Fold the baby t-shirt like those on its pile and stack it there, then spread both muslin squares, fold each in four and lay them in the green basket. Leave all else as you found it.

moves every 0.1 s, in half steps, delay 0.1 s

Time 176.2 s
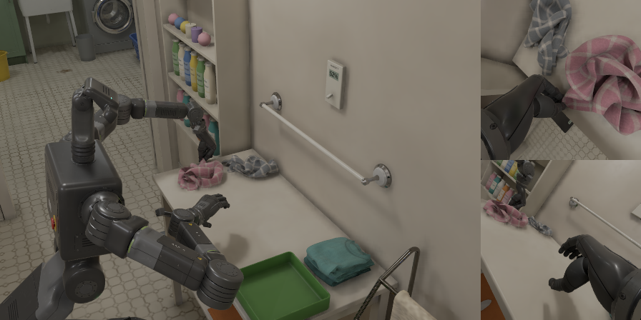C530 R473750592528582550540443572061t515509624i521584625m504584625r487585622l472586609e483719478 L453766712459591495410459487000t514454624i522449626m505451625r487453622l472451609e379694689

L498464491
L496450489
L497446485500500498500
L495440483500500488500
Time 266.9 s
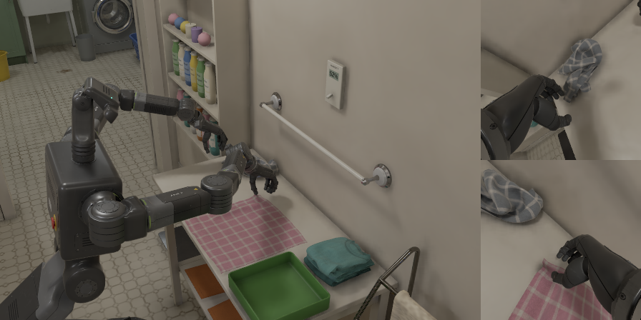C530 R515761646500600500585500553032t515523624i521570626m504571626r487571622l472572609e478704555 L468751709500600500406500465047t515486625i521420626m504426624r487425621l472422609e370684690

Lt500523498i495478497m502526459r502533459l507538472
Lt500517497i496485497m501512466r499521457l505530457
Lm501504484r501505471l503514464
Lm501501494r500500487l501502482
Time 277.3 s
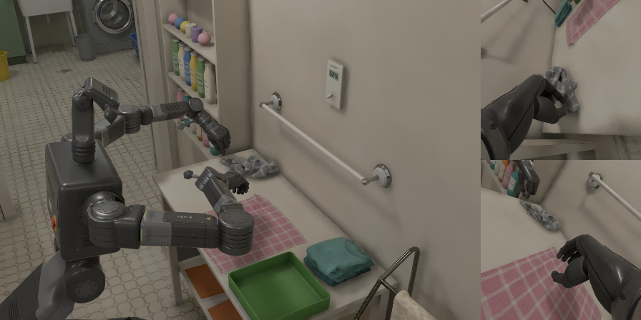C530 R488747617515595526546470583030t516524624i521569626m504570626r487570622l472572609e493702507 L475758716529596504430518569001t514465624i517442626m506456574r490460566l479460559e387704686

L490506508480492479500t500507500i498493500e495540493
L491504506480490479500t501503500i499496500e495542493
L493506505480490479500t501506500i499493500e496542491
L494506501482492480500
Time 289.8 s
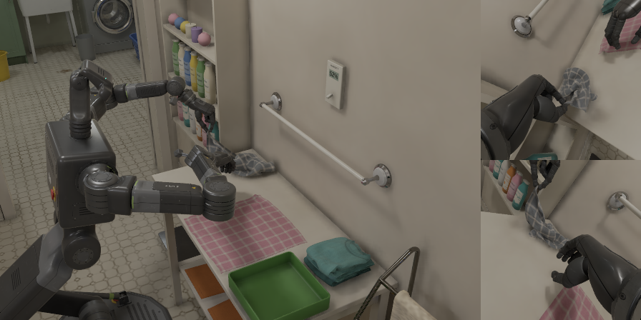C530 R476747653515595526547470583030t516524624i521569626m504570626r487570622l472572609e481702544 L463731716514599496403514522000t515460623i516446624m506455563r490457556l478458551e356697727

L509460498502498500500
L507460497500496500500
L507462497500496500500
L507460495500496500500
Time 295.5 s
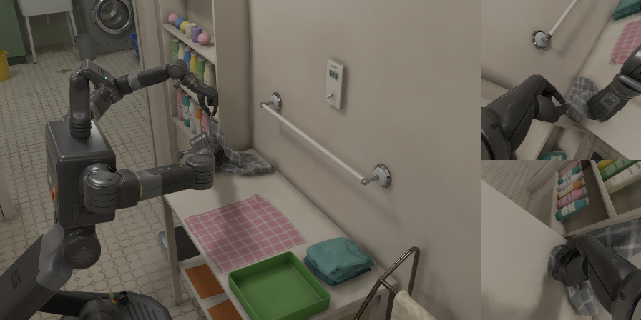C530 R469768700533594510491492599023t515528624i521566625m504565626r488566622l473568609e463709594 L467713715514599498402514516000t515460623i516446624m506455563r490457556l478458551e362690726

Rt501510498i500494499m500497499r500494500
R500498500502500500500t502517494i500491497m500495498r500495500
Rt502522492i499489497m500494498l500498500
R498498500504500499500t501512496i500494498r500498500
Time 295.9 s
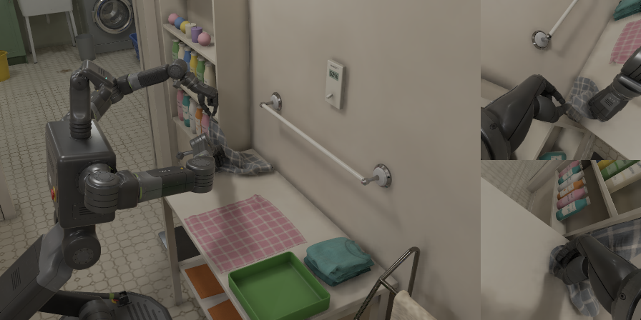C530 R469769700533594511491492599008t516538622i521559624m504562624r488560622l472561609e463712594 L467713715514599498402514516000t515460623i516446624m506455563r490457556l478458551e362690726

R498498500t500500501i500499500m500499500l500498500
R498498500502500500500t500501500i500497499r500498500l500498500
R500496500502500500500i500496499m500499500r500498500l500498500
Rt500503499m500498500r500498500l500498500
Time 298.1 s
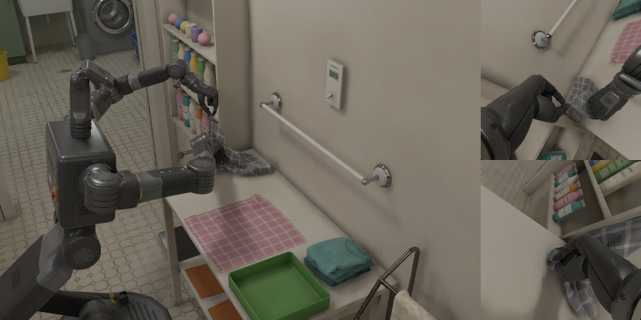C530 R469765701533593515491488599000t516543622i521557625m504556624r488552622l472554609e464711592 L467713715514599498402514516000t515460623i516446624m506455563r490457556l478458551e362690726

R505470485503500507500i499492497
R505468485505500507500
R505468485503502507500
R503468484503502507500
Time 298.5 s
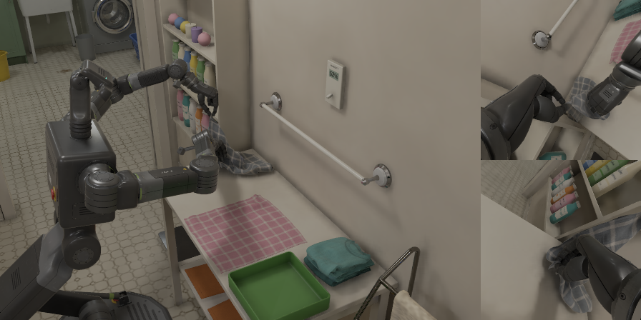C530 R470760698529594516492486599000t516543622i521557625m504555624r488552622l472553609e467709589 L467713715514599498402514516000t515460623i516446624m506455563r490457556l478458551e362690726

R502474488
R502486492502500502500
hold
hold
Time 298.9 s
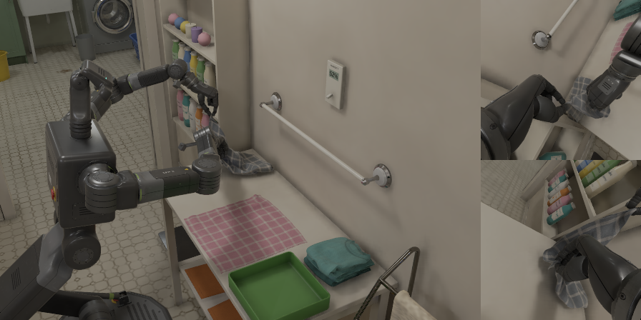C530 R471756696527595517493484599000t516543622i521557625m504555624r488552622l472553609e469708586 L467713715514599498402514516000t515460623i516446624m506455563r490457556l478458551e362690726

hold
R512488470500502498500 L498496498502496498500
R526476444501502496500 L498496498504494499500
R532466433503502496500 L499494496505492497500
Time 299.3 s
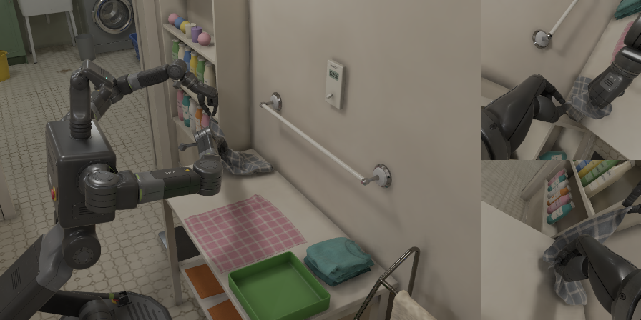C530 R473755693527595517494484599000t516543622i521557625m504555624r488552622l472553609e470708584 L466713716514599499402514514000t515460623i516446624m506455563r490457556l478458551e362690726

R529466437501502496500 L501494496505492497500
R528462443501504496500 L500494500505492497500
R527458446 L500494500502492498500
R527454450500502498500 L500492500502492498500
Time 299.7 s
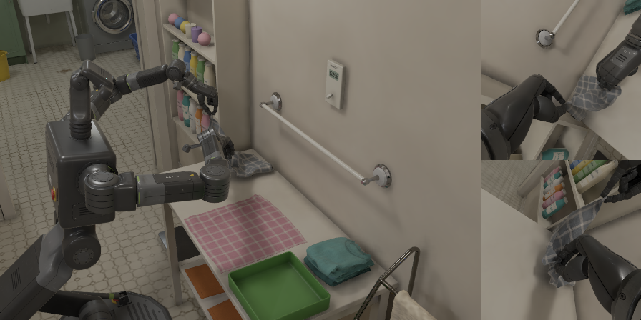C530 R480746679530594518495483598000t516543622i521557625m504555624r488552622l472553609e477704569 L467712716516599503402516508000t515460623i516446624m506455563r490457556l478458551e361690726

R526454454501502496500 L500490498504494499500
R523450458501502496500e512468464 L500490498505494497500
R522448462501502496500 L502488498505492497500
R523442466501502496500 L504484499505488495500i505527486
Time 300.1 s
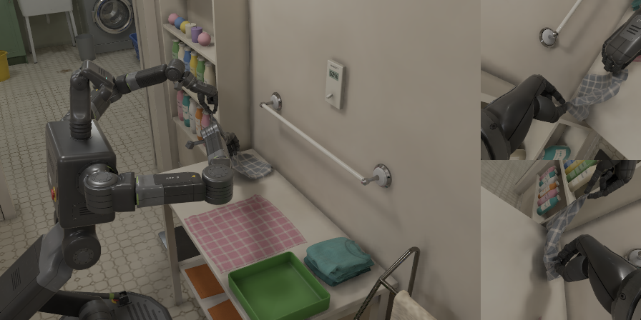C530 R485736671533593518496482598000t516543622i521557625m504555624r488552622l472553609e480698560 L467711716517598506402517504000t515460623i516446624m506455563r490457556l478458551e361689726

R524438472499502494500 L507478497507486495500
R528426475499504494500 L509470498507484495500
R529422477499504494500 L512464500507482495500t503473487i505527486
R532418482501502494500e499452487 L514460501509482494500
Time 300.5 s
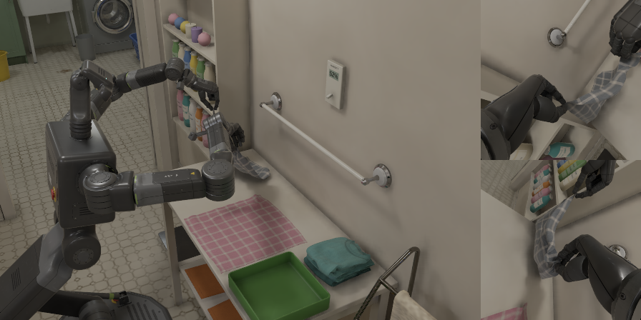C530 R490725666537591517497483598000t516543622i521557625m504555624r488552622l472553609e480693557 L469706717519597512402520495000t516460623i517446624m506455563r490457556l478458551e362688726

R530420486501502494500e497456495 L514458501509482494500
R529424490499502494500e496462501 L514458501509482494500
R526432493499502494500e496470509 L516462503507484495500
R525438499e496474511 L516468503507488495500
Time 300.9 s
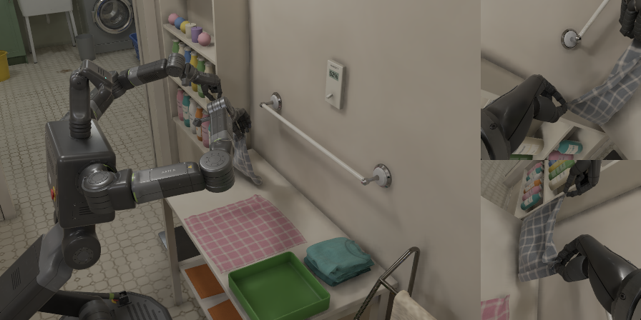C530 R497709664541590517498483598000t516543622i521557625m505555624r488552622l472553609e480684555 L472698718522595520404525484000t515460623i516446625m506455563r490457556l478458551e366684725

R522446501501502496500e495478513 L513472505505490495500
R520448500e494476511 L514472503505490495500
R520452500501500496500 L514472503505492497500
R520454500501500496500 L516474503507492497500
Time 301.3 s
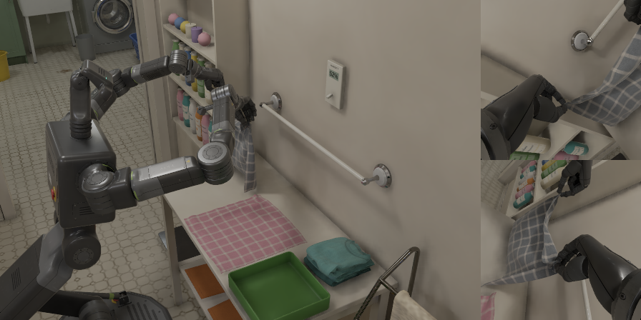C530 R502698665543589516498482598000t516543622i521557625m505555624r488552622l472553609e479679557 L476693720523594525407529478000t515460623i516446625m506455563r490457556l478458551e370681724

R520460502 L517476506507492497500
R520460502501500496500 L517476506505492495500
R520464502 L515476505505492495500
R518468504501502496500 L516478503505492495500
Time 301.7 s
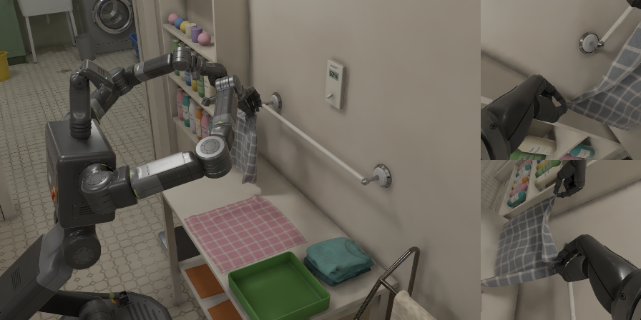C530 R507690666545588517498482598000t516543622i521557625m505555624r488552622l472553609e477675560 L479688722523592530409532474000t515460623i516446625m506455563r490457556l478458551e374679722

R515474505 L516480503505492497500
R510482502 L510488502
R504492499 L504494499
hold
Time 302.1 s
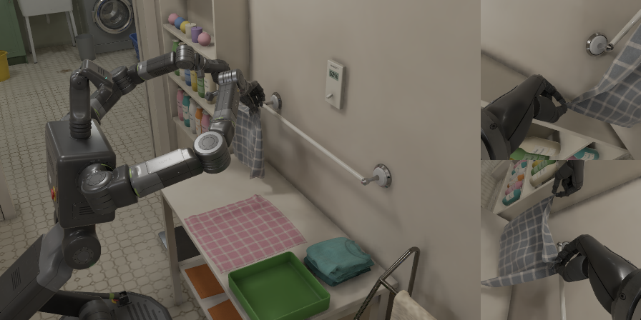C530 R510686667546587516499482598000t516543622i521557625m505555624r488552622l472553609e476673563 L482685723524591533411534471000t515460623i516446625m506455563r490457556l478458551e378677721

hold
hold
hold
hold
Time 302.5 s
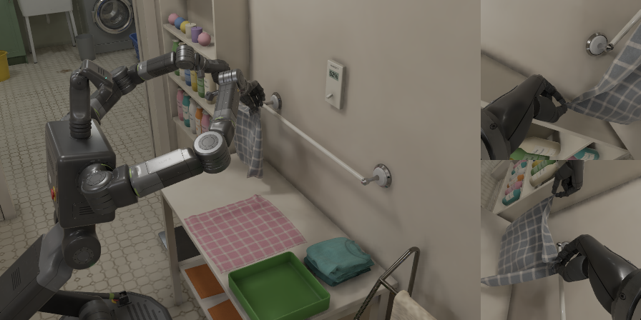C530 R510686667546587516499482598000t516543622i521557625m505555624r488552622l472553609e476673563 L482685723524591533411534471000t515460623i516446625m506455563r490457556l478458551e378678720

hold
hold
hold
hold
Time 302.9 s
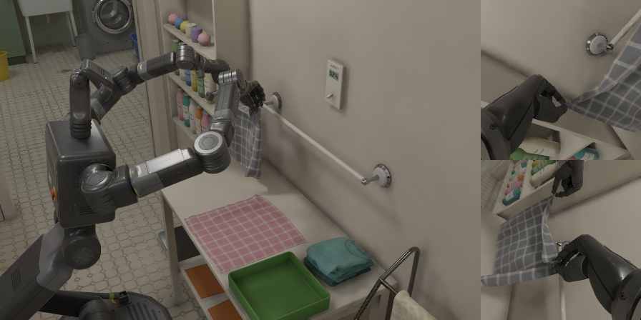C530 R510686667546587516499482598000t516543622i521557625m505555624r488552622l472553609e476673563 L482686723524591533411534471000t515460623i516446625m506455563r490457556l478458551e378678720

hold
hold
hold
hold
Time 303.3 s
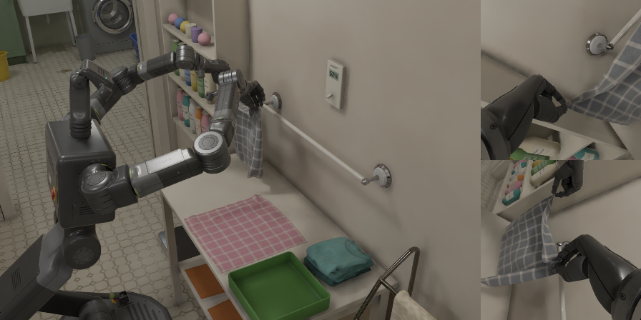C530 R510686667546587516499482598000t516543622i521557625m505555624r488552622l472553609e476673563 L482686723524591533411534471000t515460623i516446625m506455563r490457556l478458551e378678720

hold
hold
hold
hold
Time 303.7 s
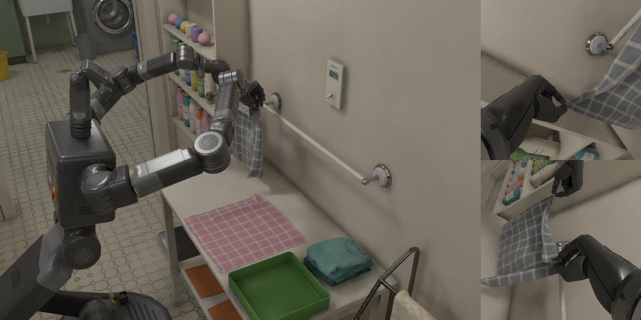C530 R510686667546587516499482598000t516543622i521557625m505555624r488552622l472553609e476673563 L482686723524591533411534471000t515460623i516446625m506455563r490457556l478458551e378678720

hold
hold
hold
hold
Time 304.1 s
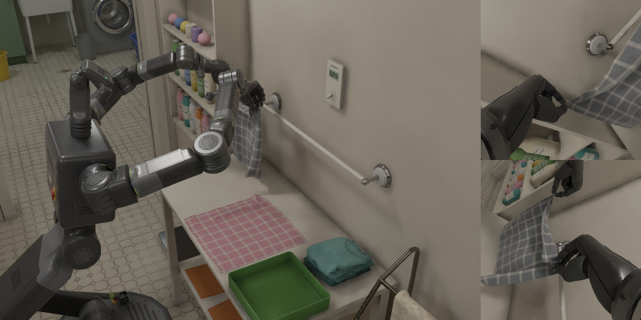C530 R510686667546587516499482598000t516543622i521557625m505555624r488552622l472553609e476673563 L482686723524591533411534471000t515460623i516446625m506455563r490457556l478458551e378678720

hold
hold
hold
hold
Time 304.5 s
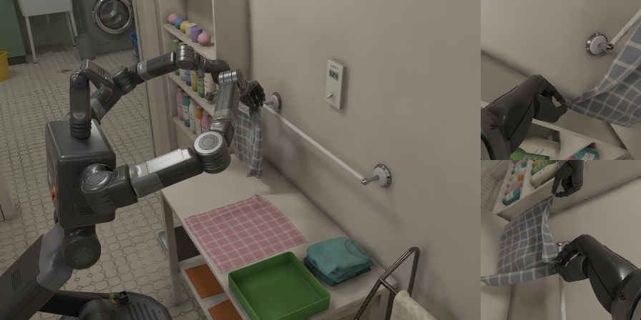C530 R510686667546587516499482598000t516543622i521557625m505555624r488552622l472553609e476673563 L482686723524591533411534471000t515460623i516446625m506455563r490457556l478458551e378678720

hold
hold
hold
hold
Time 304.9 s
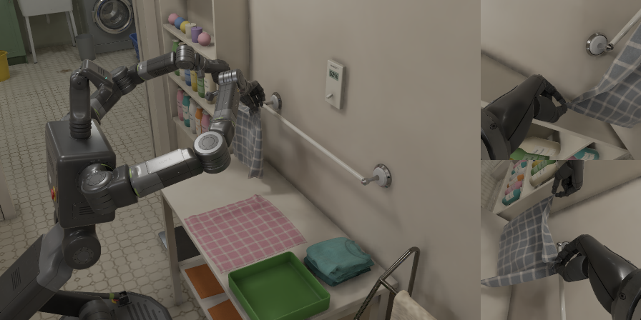C530 R510686667546587516499482598000t516543622i521557625m505555624r488552622l472553609e476673563 L482686723524591533411534471000t515460623i516446625m506455563r490457556l478458551e378678720

hold
hold
hold
hold
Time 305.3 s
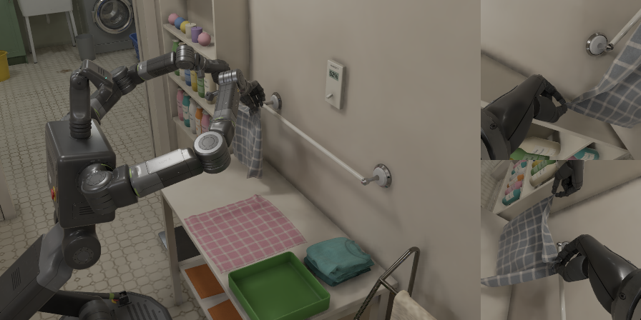C530 R510686667546587516499482598000t516543622i521557625m505555624r488552622l472553609e476673563 L482686723524591533411534471000t515460623i516446625m506455563r490457556l478458551e378678720

hold
hold
hold
hold
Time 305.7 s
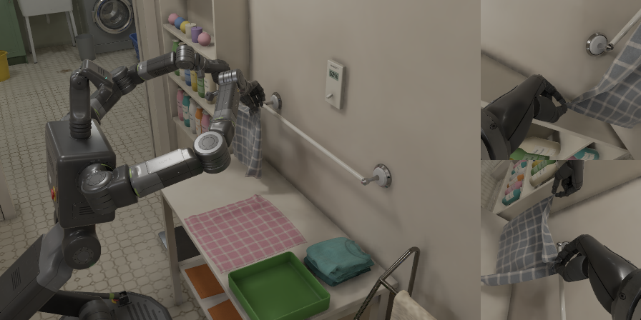C530 R510686667546587516499482598000t516543622i521557625m505555624r488552622l472553609e476673563 L482686723524591533411534471000t515460623i516446625m506455563r490457556l478458551e378678720

hold
R502496492500486500500 L498496498500502500500
R504496489500472500500 L498496500500504500500
R507496487500466502500 L500498500500504502500
R505496487500466502500 L500498500500504502500
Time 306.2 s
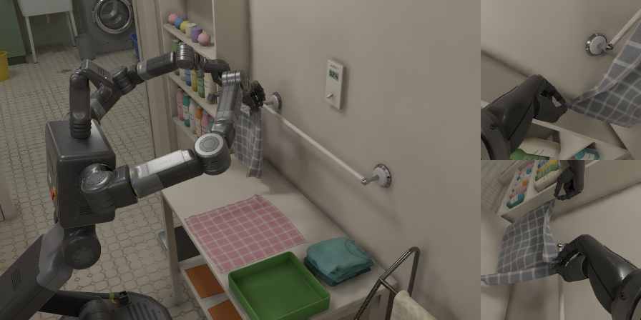C530 R510685666545587521489482598000t516543622i521557625m505555624r488552622l472553609e477675562 L482685723524591533410534472000t515460623i516446625m506455563r490457556l478458551e378678721

R504496489500466502500
R504496489500466502500 L498496500500504502500
R504496489500466502500 L498496500
R505496487500466502500 L498496500500504502500
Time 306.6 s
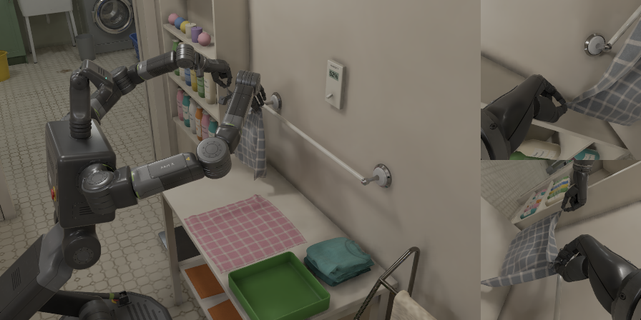C530 R511685665537588530466482592000t516543622i521557625m505555624r488552622l472553609e477678564 L482686723524592532409532474000t515460623i516446625m506455563r490457556l478458551e377678721

R505496487500466502500 L498498500500504502500
R504496489500468500500 L498498500500504502500
R504496493500480500500
hold
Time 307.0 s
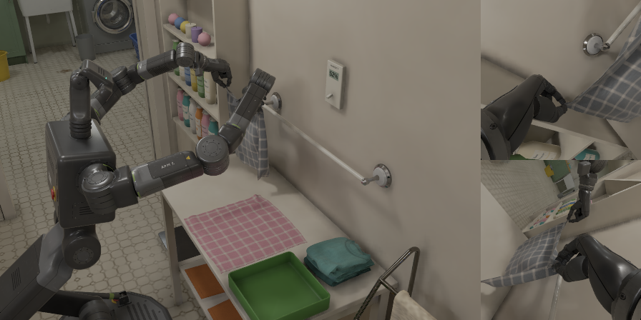C530 R512685663527588538445482582000t516543622i521557625m505555624r488552622l472553609e476678569 L482686724523592531408531477000t515460623i516446625m506455563r490457556l478458551e377678721

R497498495500498500500
hold
R499498496
hold
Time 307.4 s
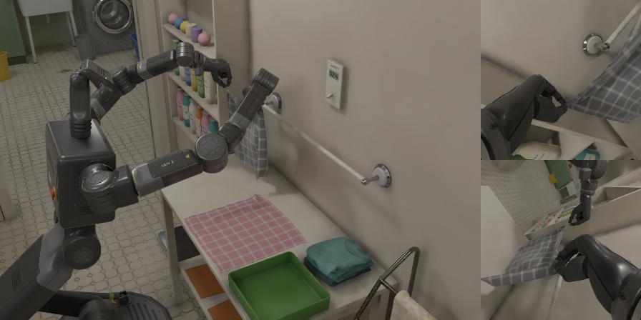C530 R512685663526588539442482580000t516543622i521557625m505555624r488552622l472553609e475678570 L482686724523592531408531477000t515460623i516446625m506455563r490457556l478458551e377678721

hold
hold
hold
hold
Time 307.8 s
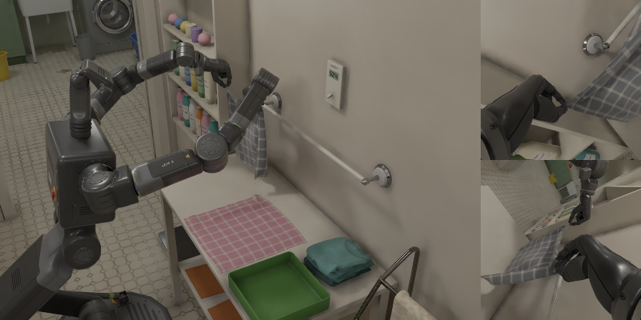C530 R512685663526589539442482580000t516543622i521557625m505555624r488552622l472553609e475678571 L482686724523592531408531477000t515460623i516446625m506455563r490457556l478458551e377678721

hold
hold
hold
hold
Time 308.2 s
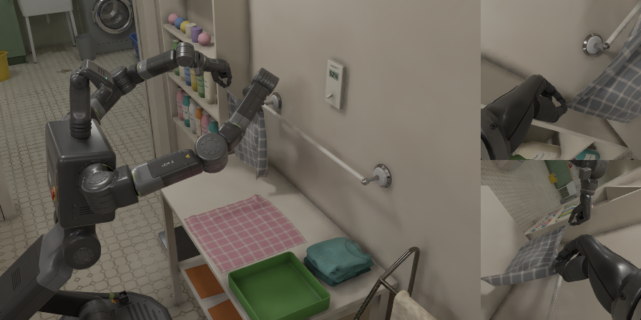C530 R512685663526588539442482580000t516543622i521557625m505555624r488552622l472553609e475678571 L482686724523592531408531477000t515460623i516446625m506455563r490457556l478458551e377678721

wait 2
R499514494500498500500 L501504494
R500532490500496500500 L502510490500502500500
R500542488500496500500e510524482 L503514486500504502500
R499538487500494500500 L502512488
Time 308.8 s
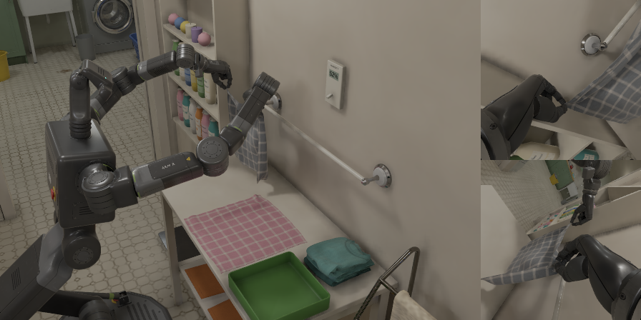C530 R512689662525589539441482579000t516543622i521557625m505555624r488552622l472553609e476680570 L483687723523592530407531478000t515460623i516446625m506455563r490457556l478458551e377678721

R499538487 L500512488498502500500
R498538489500494500500 L500514488498502500500
R498538489 L502514490500504502500e500500500
R496538489500496500500 L500514490500504502500
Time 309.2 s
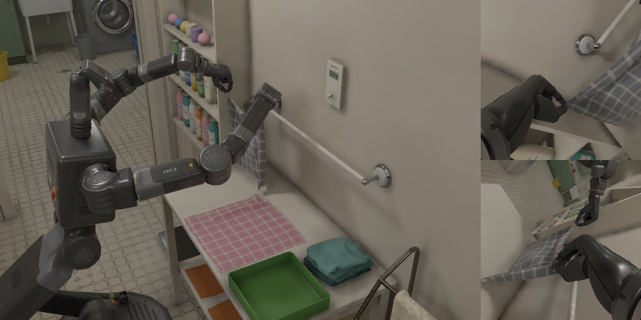C530 R512698660524589540438482576000t516543622i521557625m505555624r488552622l472553609e478685566 L483691721523593529407530479000t515460623i516446625m506455563r490457556l478458551e377680721

R488534487 L488516487498504502500
R477528485 L476524487495504503500
R466530485 L466528487495504503500
R462532484 L462532486495504503500
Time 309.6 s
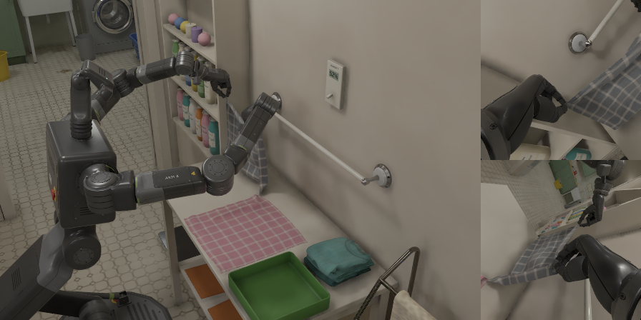C530 R509705658524589540437483576000t516543622i521557625m505555624r488552622l472553609e479692561 L480695719522594526406528481000t515460623i516446625m506455563r490457556l478458551e375681722

R459536483 L461534484495506503500
R457538483500500502500e504524462 L459538483495506503500
R453540482 L453538482497506504500
R449540479498502502500 L449540481497504504500
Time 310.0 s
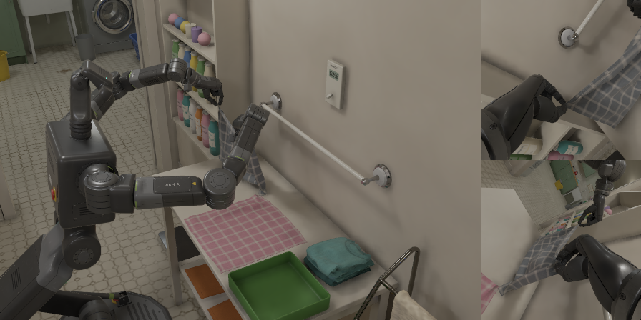C530 R500714655523589540437483576000t516543622i521557625m505555624r488552622l472553609e481699551 L471705716521595522404525485000t515460623i516446625m506455563r490457556l478458551e365686725

R445544478498502502500 L445542478495504503500
R445544478498502502500 L445546478495506505500
R441548478497502504500 L441546478495506505500
R441546478497502504500t500509497 L441546478495504503500
